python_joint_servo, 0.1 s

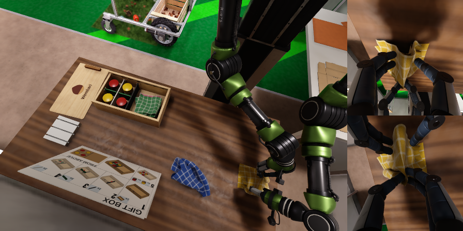R joints -54 13 74 17 -47 133, 409 225 90, 25 0 -97, -2 -100 -1, 0, tips 0 -8 145, 12 7 146, -12 8 146. L joints 10 15 67 38 -102 90, 482 227 70, -29 -1 -96, 2 -100 0, 38, tips 0 28 145, 12 -26 147, -12 -27 147. Torso joints 777. Base. Camera 618 -184 813, -41 -8 -91, -35 94 7
right.servo_j([-0.946, 0.223, 1.296, 0.289, -0.815, 2.325])
right.gripper.move(0.000)
right.move_thumb(0.000, -0.008, 0.145)
right.move_index(0.012, 0.007, 0.146)
right.move_middle(-0.012, 0.008, 0.146)
left.servo_j([0.167, 0.267, 1.170, 0.669, -1.783, 1.562])
left.gripper.move(0.038)
left.move_thumb(0.000, 0.028, 0.145)
left.move_index(0.012, -0.026, 0.147)
left.move_middle(-0.012, -0.027, 0.147)
torso.move(0.777)
base.move(0.000, 0.000, 0.000)

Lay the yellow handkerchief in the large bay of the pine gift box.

right.move_thumb(0.000, 0.015, 0.132)
right.move_index(0.012, -0.012, 0.138)
right.move_middle(-0.012, -0.009, 0.138)
left.gripper.move(0.029)
left.move_thumb(0.000, 0.024, 0.145)
left.move_index(0.012, -0.020, 0.147)
left.move_middle(-0.012, -0.022, 0.147)
